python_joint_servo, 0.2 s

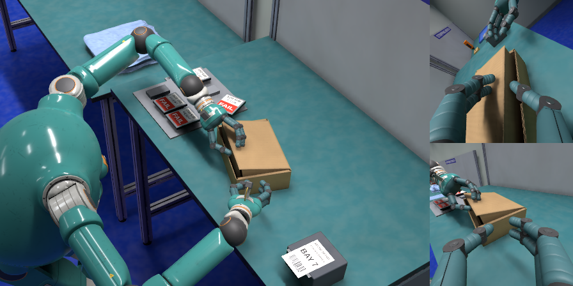R joints 48 83 -5 103 134 -45 42, 576 -241 104, 48 83 -26, 86 -50 -1, 26, tips 0 -22 145, 12 21 146, -12 20 146. L joints 119 64 -79 111 -98 24 -115, 563 -63 94, 39 -81 -43, -75 -1 -66, 27, tips 0 23 145, 12 -18 145, -12 -24 146. Torso joints 369. Base. Camera 189 -1343 1327, 18 72 -67, 97 -22 2
right.servo_j([0.843, 1.455, -0.082, 1.789, 2.337, -0.777, 0.740])
right.gripper.move(0.026)
right.move_thumb(0.000, -0.022, 0.145)
right.move_index(0.012, 0.021, 0.146)
right.move_middle(-0.012, 0.020, 0.146)
left.servo_j([2.085, 1.119, -1.375, 1.937, -1.713, 0.420, -2.014])
left.gripper.move(0.027)
left.move_thumb(0.000, 0.023, 0.145)
left.move_index(0.012, -0.018, 0.145)
left.move_middle(-0.012, -0.024, 0.146)
torso.move(0.369)
base.move(0.000, 0.000, 0.000)

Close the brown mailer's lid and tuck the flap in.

right.servo_j([0.844, 1.456, -0.081, 1.789, 2.335, -0.779, 0.737])
right.move_middle(-0.012, 0.021, 0.146)
left.servo_j([2.082, 1.113, -1.379, 1.927, -1.689, 0.424, -2.030])
left.gripper.move(0.030)
left.move_thumb(0.000, 0.029, 0.146)
left.move_index(0.012, -0.023, 0.145)
left.move_middle(-0.012, -0.025, 0.147)
